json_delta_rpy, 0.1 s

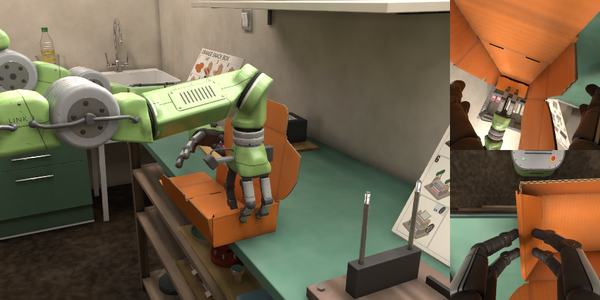R 560 -116 58, 0 1 -100, -3 100 1, 17, tips 19 -15 145, 18 19 144, -18 19 144, -18 -14 145. L 587 111 70, -6 -82 -56, 94 14 -31, 126, tips 18 98 130, 18 -97 132, -18 -97 132, -18 98 131. Base. Camera 206 -845 470, 37 87 -32, 92 -39 -1

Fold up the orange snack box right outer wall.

{"right": {"grip": 0.02}, "left": {"position": {"x": -12.5, "y": -0.7, "z": -1.4}}}
